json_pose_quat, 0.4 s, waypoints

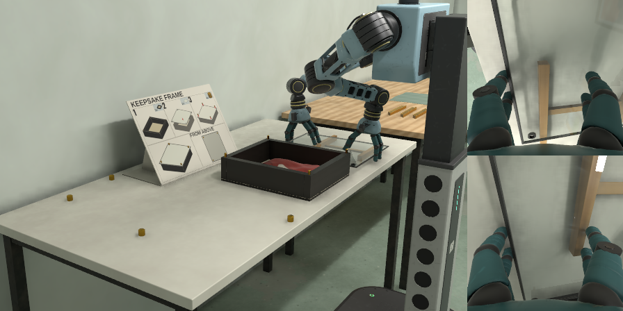R 478 -129 829, -16 1 -99, -99 -1 16, 111, tips 18 -61 133, 19 66 131, -19 66 131, -19 -59 134. L 217 -129 830, 16 0 -99, 99 1 16, 108, tips 19 66 131, 19 -58 134, -19 -58 134, -19 66 131. Base. Camera -552 1831 1446, 55 -78 -30, -82 -57 0
{"right": {"position": [0.478, -0.129, 0.829], "rotation": [0.055, 0.707, -0.703, -0.060], "gripper": 0.111, "thumb": [0.018, -0.061, 0.133], "index": [0.019, 0.066, 0.131], "middle": [-0.019, 0.066, 0.131], "ring": [-0.019, -0.059, 0.134]}, "left": {"position": [0.217, -0.129, 0.830], "rotation": [0.057, 0.703, 0.707, 0.057], "gripper": 0.108, "thumb": [0.019, 0.066, 0.131], "index": [0.019, -0.058, 0.134], "middle": [-0.019, -0.058, 0.134], "ring": [-0.019, 0.066, 0.131]}, "base": [0.000, 0.000, 0.000]}

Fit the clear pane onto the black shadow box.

{"right": {"position": [0.478, -0.126, 0.829], "gripper": 0.112, "thumb": [0.018, -0.066, 0.131], "middle": [-0.019, 0.066, 0.132], "ring": [-0.019, -0.066, 0.131]}, "left": {"position": [0.218, -0.127, 0.830], "gripper": 0.112, "thumb": [0.019, 0.066, 0.132], "index": [0.019, -0.065, 0.131], "middle": [-0.019, -0.064, 0.132], "ring": [-0.019, 0.067, 0.131]}}
